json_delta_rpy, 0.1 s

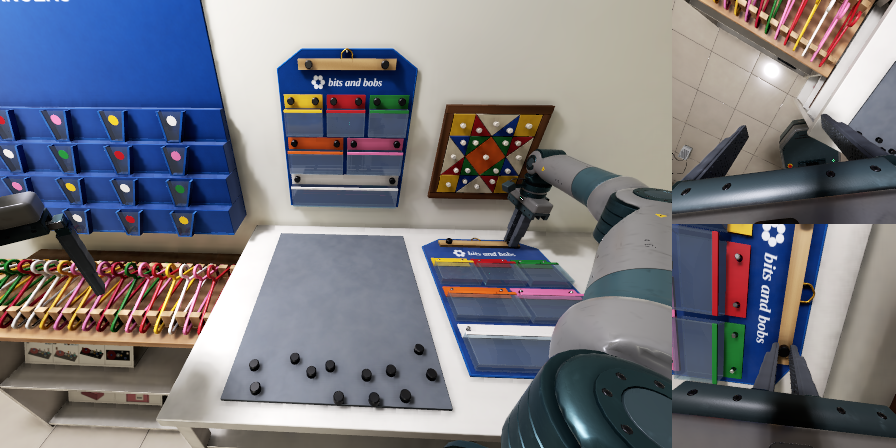R 373 -911 827, 0 0 -100, 80 -60 0, 18. L 608 155 1018, 0 0 -100, 0 -100 0, 128. Base. Head -35 33. Camera 128 -54 1344, 69 -48 -55, -57 -82 0

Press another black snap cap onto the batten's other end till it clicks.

{"right": {"rotation": {"roll": 0.0, "pitch": -0.1, "yaw": 0.0}, "grip": 0.00}}
